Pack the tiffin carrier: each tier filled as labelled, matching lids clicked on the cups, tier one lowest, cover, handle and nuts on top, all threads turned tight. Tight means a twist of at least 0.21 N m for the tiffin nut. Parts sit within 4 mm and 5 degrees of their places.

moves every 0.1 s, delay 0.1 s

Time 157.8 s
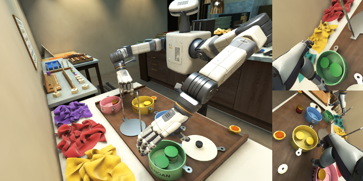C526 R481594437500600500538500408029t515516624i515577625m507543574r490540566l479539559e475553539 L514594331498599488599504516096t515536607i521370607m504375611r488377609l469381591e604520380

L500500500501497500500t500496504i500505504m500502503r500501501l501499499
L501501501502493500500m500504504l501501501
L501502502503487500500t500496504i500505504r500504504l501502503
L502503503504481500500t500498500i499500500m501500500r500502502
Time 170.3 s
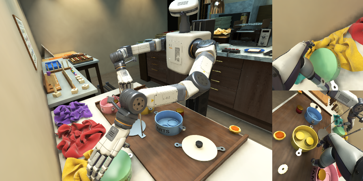C526 R481594436500600500538500408029t515516624i515577625m507543574r490540566l479539559e475553539 L469605329495600501571503571096t515530613i521376612m504376614r487375610l471380589e558569389

L500514500m500500499
L500509500
hold
hold
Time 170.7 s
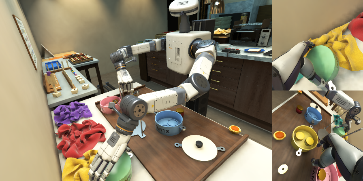C526 R481594436500600500538500408029t515516624i515577625m507543574r490540566l479539559e475553539 L469610329495600501571503571096t515531612i521376612m504376613r487375610l470380589e558572389

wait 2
Lt500495502i500505504m500505504r500506505l501504504
Lt500489507i500512509m500511509r500512509l501510509
Lt500488507m500511509r500512508
Lt500497503i500513508m500512508r500513508l501510508
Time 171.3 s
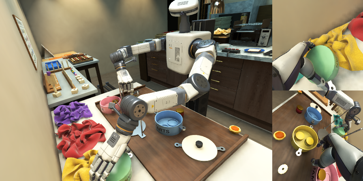C526 R481594436500600500538500408029t515516624i515577625m507543574r490540566l479539559e475553539 L469610329495600501571503571096t515527614i521380616m504380617r487380614l471383593e558572389

Lt500502498i500505502m500500499r500505502l500505503
Lt500495502i499507502m500500498r500501501
Lt499485506i499508502m500500498r500498499
Lt499482507m500504500r500501500l500499500
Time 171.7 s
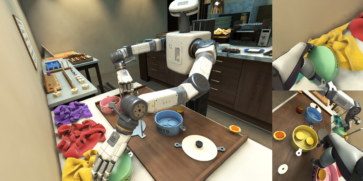C526 R481594437500600500538500408029t515516624i515577625m507543574r490540566l479539559e475553539 L469610329495600501571503571096t516528615i521385619m504385621r487389620l472393600e558572389

Lt499483506i500513505m500509503r500503501l500501502
Lt499483505i500515506m500510503r500504501l501504503
hold
Ll500502501
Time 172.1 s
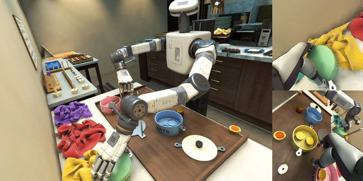C526 R481594437500600500538500408029t515516624i515577625m507543574r490540566l479539559e475553539 L469610329495600501571503571096t516523617i521384619m504385620r487388619l472394601e558572389

hold
hold
L500496499
L500491499t497485505m501510503r501503501
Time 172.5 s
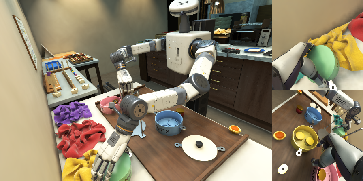C526 R481594437500600500538500408029t515516624i515577625m507543574r490540566l479539559e475553539 L469610329495600501571503570096t517522618i521384619m503385621r487388619l472399604e558572389

L500487499
L500485500t496486504
L500482501
L500479501
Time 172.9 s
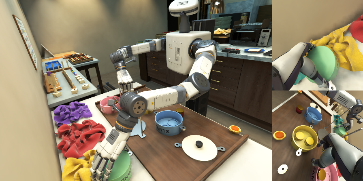C526 R481594436500600500538500408029t515516624i515577625m507543574r490540566l479539559e475553539 L469606329495600501571503571096t516522618i522385619m504385621r487388619l472399604e558570389

L500476500
L500474500
L500475500
L500479500
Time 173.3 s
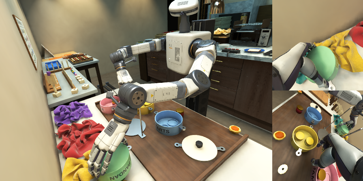C526 R481594436500600500538500408029t515516624i515577625m507543574r490540566l479539559e475553539 L469597329495600501571503571096t515522618i522385619m504385621r487388619l472399604e557567388

L500487500
hold
hold
hold
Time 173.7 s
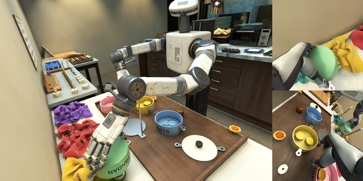C526 R481594436500600500538500408029t515516624i515577625m507543574r490540566l479539559e475553539 L469592329495600501571503571096t515522618i522385619m504385621r487388619l472399604e556564388

hold
Li498514505r501504501
L500500501
hold
hold
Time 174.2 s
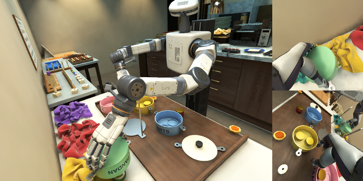C526 R481594436500600500538500408029t515516624i515577625m507543574r490540566l479539559e475553539 L469592329495600501571503571096t515522618i522384619m504385621r487388619l472398604e556564388

hold
Ri500501500
Rt500494501i501509499m499501505r500500501
Rt500477499i502527495m498512524r499502514l500499505
Rt499461492i504537490m497546540r496524541l499506529
Rt500456483i505541484m498577530r494564546l494538545
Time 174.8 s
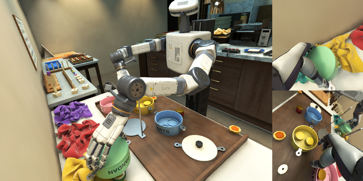C526 R481594436500600500538500408052t515503625i516593623m505548588r490540574l479538562e475553539 L469592329495600501571503571096t515522618i522384619m504385621r487388619l472398604e556564388

Rt499468483i505529485m499576510r496582526l491579525
Rt500484488r499564503l490580497 Lt497487504i498514505m502511502
Rt501495494r503530492l494552479
Rr502515492l499516487
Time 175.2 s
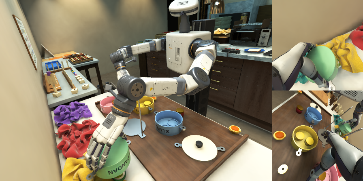C526 R481594436500600500538500408096t514465608i521629607m504628609r486620610l469615593e475553539 L469592329495600501571503571096t515522618i522385619m504385621r487388619l472398603e556564388

R500499501t501501500i500500501m501500500r501506497 L502499500
R500494504500504496500t500503503i500498502m500499501 L512496498e514501492
R500488508501508492500i500497503m500497503 L523493497
R500481514502512487500t500504503i500498502m500498501 L534490495
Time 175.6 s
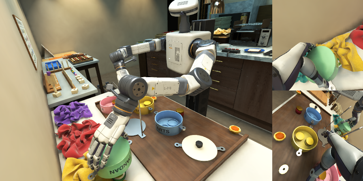C526 R481593437503600500535499406096t515466608i521628608m504630609r487628606l470623586e475553539 L471591328495600501571503571096t515522618i522385619m504385621r488388619l472398603e558564387

R500476519502516484500t500499499i500501500m500499500 L539490494
R500473522502518482500t500500499i500500501m500499500l501500501 L541489494
R500473523503519480500t500499499i500499500m500500501 L541489496
R501476524503519480500 L541489501
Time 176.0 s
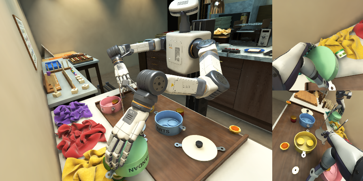C526 R482584445525597500514497401096t515466608i521628609m504628610r487628607l470623586e473551547 L486588327495600501571503571096t515522618i522385619m504385621r488388619l472397603e573567381

R502479524503519480500 L542489505502500500500
R503484522503520480500l500501499e498497532 L542490510507500502500
R502489518503521478500e499499529 L543490514512500504500e547497493
R501493514503521478500 L542491519514500505500e549492494
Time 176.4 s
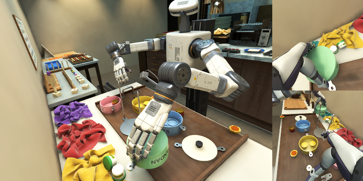C526 R483576453549587495487501401096t515467609i521626609m504628611r487628607l470623586e471551558 L502584330493600506571501571096t515522618i522385619m504385621r488388619l472397603e589568378

R501496511503520479500 L541491522514500505500t498488503r501505502
R502497511503519481500 L539492525514500505500
R502498511502519481500 L538493527514500505500
R502498511502518481500 L535493529513501505500
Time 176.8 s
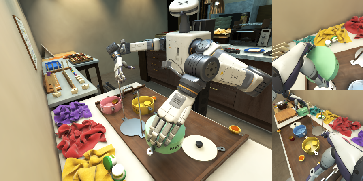C526 R484573457568571482462513408096t515467609i521626609m504628611r487628607l470623586e471552568 L518581340486596523571494570096t515522618i522385619m504385621r488389619l472397603e610565377

R502498510502517482500 L530492531513501504500
R502498510502517482500 L523491535514501504500i497513505r501506502e544424514
R502499511502518481500 L520491539515500505500e534431518
R503500512503519480500 L516492541517499507500
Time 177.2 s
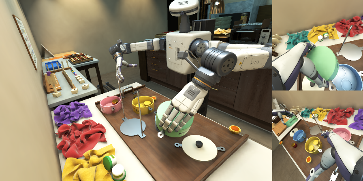C526 R486572460578553466446527420096t515467609i521626609m504628611r487628607l470623586e472553577 L528578354481590540573486567096t516522618i521384619m504385621r488389619l472397603e630542381

R504499512503519480500 L511493541518499507500
R505499511503519480500 L504494542518500507500
R504499511503519481500e507493523 L498495543517500506500
R504500511503519481500e507488523 L494495544516500506500
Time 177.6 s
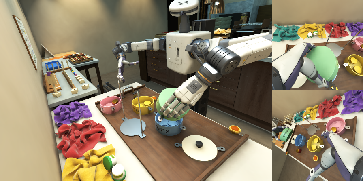C526 R487571464578534447438546437096t515467609i521626609m504628611r487628607l470623586e474553587 L531575371473577558574478564096t516522618i521384619m504385621r488389619l472397603e639529387

R505500512502519481500 L493495545515500505500e505500503
R506500512502519480500 L493495545514501505500e504499502
R506498512502519480500 L493495544514501505500
R505500512503519480500 L492497545515501506500
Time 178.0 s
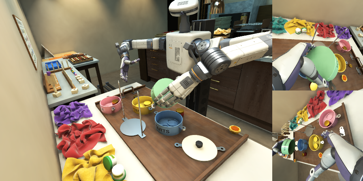C526 R488570468569517429438564455096t515467609i521626609m504628611r487628607l470623586e477548596 L527573389468562572576472558096t516522618i521384619m504385621r488389619l472397603e642529389

R505499511503519480500 L490496545516500506500
R506499510503519481500 L489497544515500506500
R507499510502518481500 L488497543515500505500
R506499509502515484500 L486498542513500504500
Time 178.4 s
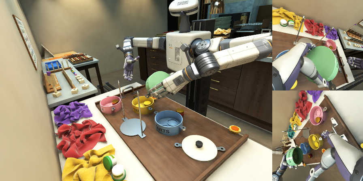C526 R490569472551505414448581473096t515467609i521626609m504628611r487628607l470623586e480543602 L523571407463543583579467552096t516522618i521384619m504385621r488389619l472397603e642531388

R504500507502512488500 L485498541511500504500
R501500503501507493500 L484499540509501504500
L483499539509501504500
L482500537509500503500
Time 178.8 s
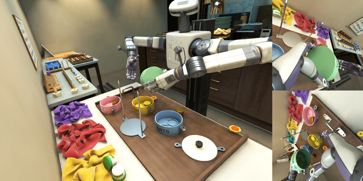C526 R491569474539500408457588482096t515467609i521626609m504628611r487628607l470623586e482541605 L516570423462528588581465546096t516522618i521384619m504385621r488389619l472397603e637536385

R500500500 L481500538509500503500t497490503i499513505m502512503r501507502
L481500537509500503500
L480499538510500504500
L480500536510499504500e467557497
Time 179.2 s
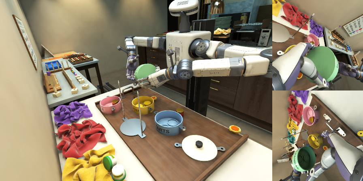C526 R491569474539500408457588482096t515467609i521626609m504628611r487628607l470623586e482541605 L509569438462516591583463542096t515522618i521385620m504385622r488389620l472397603e628549380

L480500537509500504500e465556500
L482500533508500503500e466550504
L485499528507500502500
L491499517505499501500
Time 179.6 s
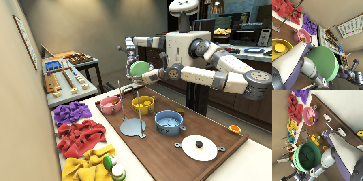C526 R491569474539500408457588482096t515467609i521626609m504628611r487628607l470623586e482541605 L501569451461503592585463537096t515522618i521385620m504386622r488389620l472397603e615570379

L496499508
hold
hold
hold
R502501495500501497500t500502504i500497503m500497503r500497503l501497503
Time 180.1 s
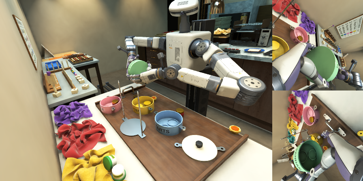C526 R491569474539500408457588481096t515467609i521626609m504628611r487628607l470623586e482541605 L499568455461500592585462536096t515522618i521385620m504386622r488389620l472397603e610577380

R505501490500502495500t500501501i500500501m500498500
R507501485500503492500t500501501i500498502m500497502
R507501484500503492500t500502501
R506500484500502494500t500508505i500496502m500497502
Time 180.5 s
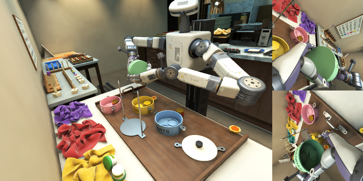C526 R492569471537498407462591482096t515468610i521625611m504625612r487625609l471620589e480541601 L499568455461500592585462536096t515522618i521385620m504386622r488389620l472397603e610577380

R506500485t500501501i500499501m500501500 L500500500
R505499486t500505503i500496503m500498501
R505500487t500497498i500501500m500501500l500500501
Li499511504m502511502r500506502
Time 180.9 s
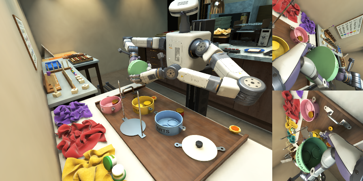C526 R495569465535496406466593483096t515472613i521623613m504624613r487625609l471620589e477542595 L499568455461500592585462536096t515522618i521385620m504386622r488389620l472397603e610577380

R501500497
hold
Rt500499500
hold
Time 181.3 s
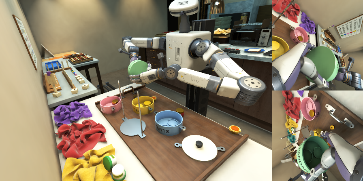C526 R495569463535496406466593483096t515470612i521623613m504624614r487625609l471620589e476542593 L499569455461500592585462536096t515522618i521385620m504385622r487389620l472397603e610577380

Rt500505504i500488508m500488508r500488509l501490509
Rt500512507
Ri500487508m500488508r500487508l501489509
Rt500505504i500498501m500497502r500494503l500493505
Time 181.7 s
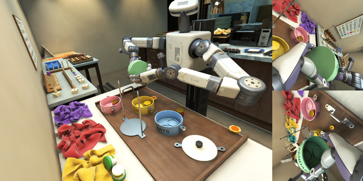C526 R495569463535496406466593483096t515474615i521617618m504616620r487615617l472612597e476542593 L499568454460500592585462536096t515522618i521385620m504385622r487389620l472397603e610577380

Rt500502500i500496501m500499499l500498501
Rt500508503i499493502m500497499
Rt500513505i499490504m500495500
Rt500512505r501498501
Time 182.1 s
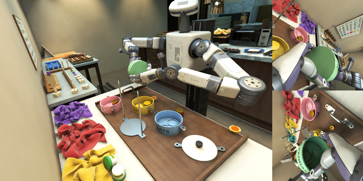C526 R495569463535496406466593483096t515476617i521616618m504616620r487612618l472608599e476542593 L499568454461500592585462536096t515522618i521385620m504386622r487389620l472397603e610577380

Rt500515505i499486506m500491503r501497501l500497502 Li498511504r501507502
Ri499485506l500497503
Rm500490504r500496501
hold
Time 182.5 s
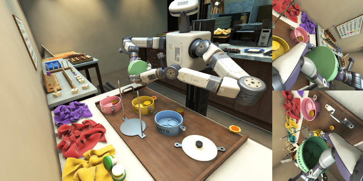C526 R495569463535496406466593483096t516479618i521616619m504615620r487612619l472606601e476542593 L499568454460500592585462537096t516522618i521385620m504386622r487389620l472397603e610577380

hold
Lt501492503i499508503m501508502r501505502
R501500499499500499500t498513504m501491502r501497501 Lt499497501i500503501m500503501r500502501l500499500
Lt499501499i500499499m500499499r500499499
Lt497503498i500497498m500497498r500497498l500498499
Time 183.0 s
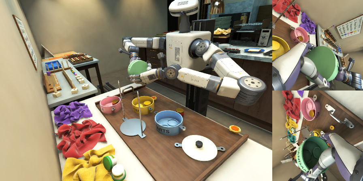C526 R495569463535496406466593483096t517479618i521616619m504615621r487612619l472605602e476542593 L499569454460500592585462537096t517523618i521384619m503385622r487389620l472397603e610577380

Rt496512504i499484506r501496501 Lt502505497i500495497m501495497r500495496l500496497
Lt500511491i500487488m501487488r501487490l498481484
Lt497510489i500490491m500489490r500490492
Lt497505493i500494494m500493493r500489492
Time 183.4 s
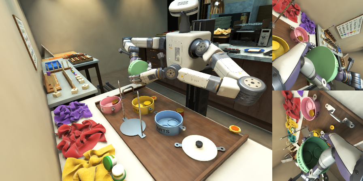C526 R495569463535495406467593483096t515478618i521615619m504615621r487612619l472605602e476542593 L499568455460500592585462536096t517532612i521376612m504376615r488380613l471387596e610577380

Lt499500499
Lt501498502i500501501l500498498
Rt499512504i499485505 L501500498
L505501490t500499501
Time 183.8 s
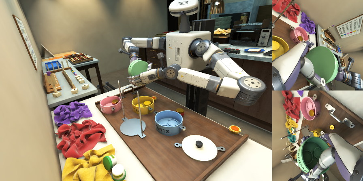C526 R495569463535495406467593483096t514478618i522615620m504615621r487612619l472605602e476542593 L499568455461500592585462536096t515534608i521373609m504372611r487373608l470377586e610577380

L509501479500501500500
L513501469
L515500463498500500500e534462498
L518499458491499497500
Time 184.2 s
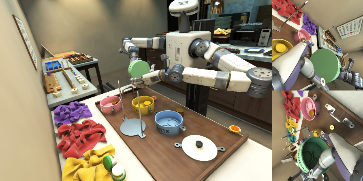C526 R495569463535495406467593483096t514478618i522615620m504615621r487612619l472605602e476542593 L503569446461500592585462536096t515533609i521373610m504372611r487373608l470377586e617568379

R500500500500500501500t500512504i498486505 L522497455484500494500
R500500501501497504500 L525496451479501492500e529415510
R501501501502494507500 L526496449477502492500
R500501501502492509500 L526496446478501492500
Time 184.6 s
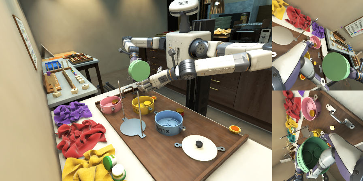C526 R495569463537497407464592483096t515478618i521615619m504615621r487612619l472605602e476542593 L512569428462523590582463544096t515533609i521373610m504372611r487373607l470377586e630542381

R501502500502491510500i498485505r501495502 L525498444478501492500
R502502500502490512500 L522501443478501492500
R502503501503488514500 L519503443478501492500
R502503501503488515500 L516505443478500492500e501481508
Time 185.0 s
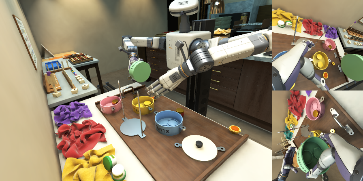C526 R496570463548506413453586480096t515478618i521615620m504615621r487611619l472605602e476539592 L522570406467552579579469553096t515533609i521373610m504372611r487373607l470377586e638525388

R502503500503487515500t499511503r501494502 L513506443478500491500e499481506
R502503500503487515500 L512508442478500491500e495485503
R502503500503488515500 L510509442478501492500e492490500
R502503500503488515500 L507510443478501492500
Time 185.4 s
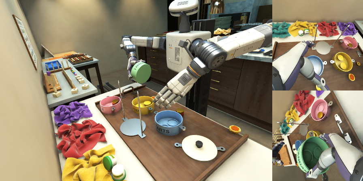C526 R497572464560520423440576474096t516478618i521615619m504615621r487611619l472605602e476538590 L528573382475576560575476561096t515533609i521373610m504372611r487373607l470377586e638519390

R503503500503488515500 L504511443477500492500
R502503500503487515500t497510503r502493502 L496512445476500491500
R503504501503487515500e499493493 L488515446476500491500e468490492
R502504501503487515500e499492493 L477517449479500492500e458490490
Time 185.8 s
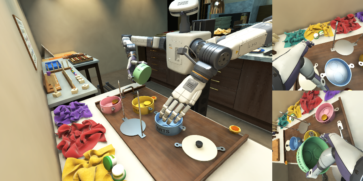C526 R499574465566536435431563465096t516478618i521615619m504615621r487611619l472605602e475536588 L530578359486593534574487566096t515533609i521373610m504372611r487373607l470377586e633516388

R503504500503488515500 L468519453482500494500e449490490
R503503500503488514500t496510503 L460520459484500495500e440489492
R503504500503488514500 L457520466485500495500e435489497
R503504500503488515500 L461517475487500496500e442492500
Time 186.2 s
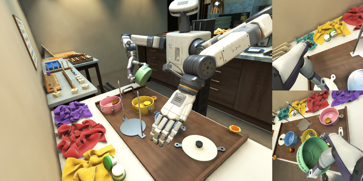C526 R500577465567552447426551455096t515478618i521615620m504615621r487611619l472605602e475533585 L519585340496599511573495568096t515533609i521373610m504372611r487372607l470377586e614513384

R504504500502487515500 L469512483490500498500e455496502
R504503500502487515500 L483507491e476498502
R505504500503488515500 L494502497498500500500
R505504500503488515500
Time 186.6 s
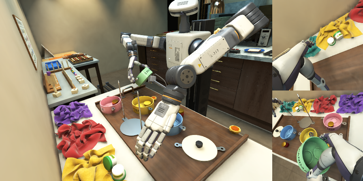C526 R501579466563567461426536443096t515478618i521615620m504615621r487611619l472605602e475531581 L509590333500600500573500568096t515533609i521373610m504372611r487372607l470377586e596511384

R505506501503488515500 L500500500
R506508501503487515500
R506509501503487515500
R507510501503487515500
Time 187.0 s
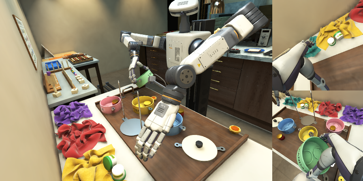C526 R503582467553580473430524433096t515478618i521615620m504615621r487611619l472605602e475528578 L508590333500600500573500568096t515533609i521373610m504372611r487372607l470377586e595510384

R507511501503488515500
R507512502503488515500
R508513502503488515500e501491487
R508513502503487515500
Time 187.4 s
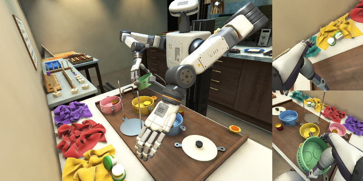C526 R505587468539591484439513422096t515478618i521615620m504615621r487611619l472605602e474526573 L508590333500600500573500568096t515533609i521373610m504372611r487372607l470377586e595510384

R508513501503487515500t498510503m502492501
R508514502503488515500
R508515502503488515500
R507516502503488515500
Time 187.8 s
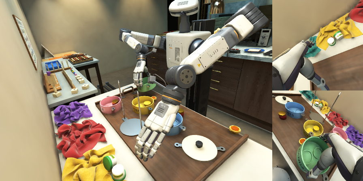C526 R507593469522597492451504413096t515478618i521615620m504615621r487611619l472605602e475524568 L508590333500600500573500568096t515533609i521373610m504372611r487372607l470377586e595510384

R507516502503488514500
R507514502503489513500
R506511502503491511500
R503506500501494507500
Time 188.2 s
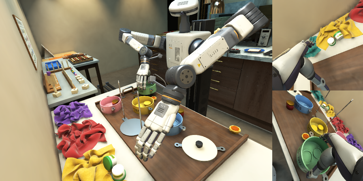C526 R509599470504600498465499406096t515478618i521615620m504615621r487611619l472605602e475524562 L508590333500600500573500568096t515533609i521373610m504372611r487372607l470377586e595510384

hold
R500500500500500500500
hold
hold
